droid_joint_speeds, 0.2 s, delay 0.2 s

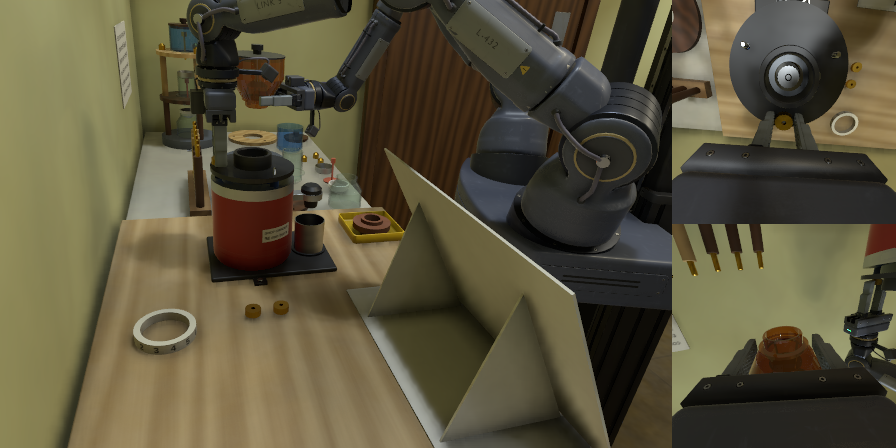R joints 18 45 -11 100 -67 -69 20, 620 -247 262, 82 57 0, -57 82 0, 79. L joints -25 65 -18 46 -3 75 37, 629 36 208, 0 0 -100, -34 94 0, 28. Torso joints 536. Base. Camera 407 836 470, 1 -91 -42, -100 -5 7

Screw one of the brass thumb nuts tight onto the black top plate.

[0.00, 0.00, 0.00, 0.00, 0.00, 0.00, 0.00, 0.30, 0.00, 0.00, 0.00, 0.00, -0.01, 0.01, -0.03, 0.86, 0.000, 0.000, 0.000, 0.00]
